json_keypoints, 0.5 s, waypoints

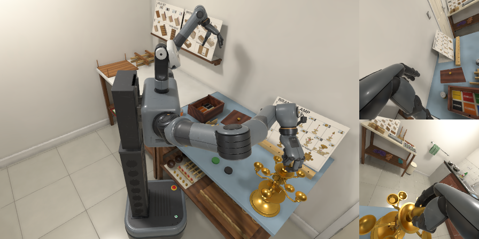R 565 -320 311, 1 0 -100, 8 -100 0, 19, tips 16 29 123, 25 65 124, 6 64 124, -14 43 56. L 399 550 495, 1 0 -100, -98 20 -1, 96, tips 17 13 122, 29 -106 123, 6 -107 125, -18 -107 121. Base. Camera 39 -809 966, 10 77 -63, 100 -9 5
{"right": {"points": [563.4, -320.9, 431.2, 563.3, -300.8, 311.3, 566.6, -340.0, 311.2], "thumb": [16.2, 28.5, 123.0], "index": [25.2, 65.1, 123.8], "middle": [5.6, 63.6, 123.5], "ring": [-13.6, 43.1, 56.2]}, "left": {"points": [398.8, 550.5, 615.2, 342.6, 561.7, 494.9, 456.3, 538.8, 495.5], "thumb": [16.9, 12.7, 121.9], "index": [29.1, -106.0, 123.5], "middle": [5.6, -106.9, 124.6], "ring": [-18.0, -107.0, 121.0]}, "base": [0.0, 0.0, 0.000]}

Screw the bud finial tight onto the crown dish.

{"right": {"points": [565.0, -323.4, 431.6, 562.2, -301.8, 311.6, 568.0, -345.4, 311.7], "thumb": [16.3, 25.8, 123.4], "index": [25.2, 67.7, 124.1], "middle": [5.6, 66.2, 123.8], "ring": [-13.5, 43.1, 56.1]}, "left": {"points": [399.0, 548.7, 616.0, 342.5, 560.0, 495.8, 456.2, 537.0, 496.2], "thumb": [16.9, 12.6, 122.0]}}
